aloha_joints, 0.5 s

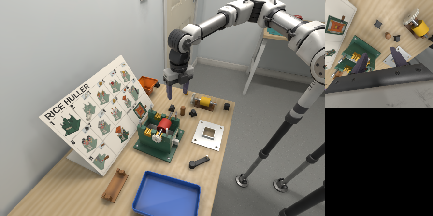R joints 73 99 -95 115 -84 81 -81, 669 -122 161, 0 1 -100, -85 -53 0, 66. Torso joints 652. Base. Camera 669 437 614, 8 -71 -69, -100 -9 -2
[1.277, 1.730, -1.666, 2.009, -1.462, 1.413, -1.413, 0.60, 0.652, 0.000, 0.000, 0.000]

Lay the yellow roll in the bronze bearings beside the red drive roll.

[1.651, 1.718, -1.749, 2.199, -1.551, 1.337, -0.928, 0.60, 0.653, 0.000, 0.000, 0.000]
